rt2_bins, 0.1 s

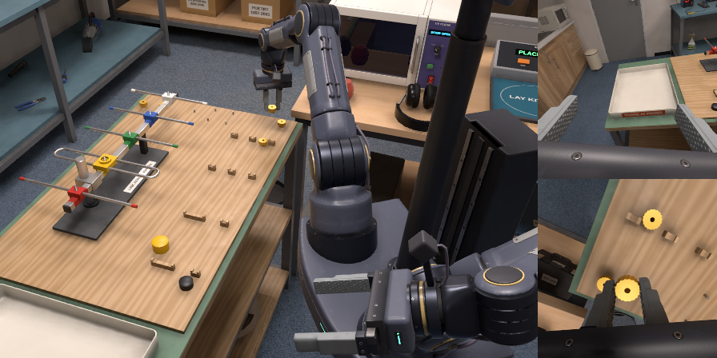R 40 -744 111, 0 0 -100, 100 -8 0, 26. L 289 257 423, 84 -44 -30, -52 -81 -27, 110. Base. Camera 470 645 972, -23 -75 -62, -96 28 1

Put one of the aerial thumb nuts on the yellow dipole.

0 129 127 127 128 128 128 255 130 127 128 128 129 128 0 139 121 128
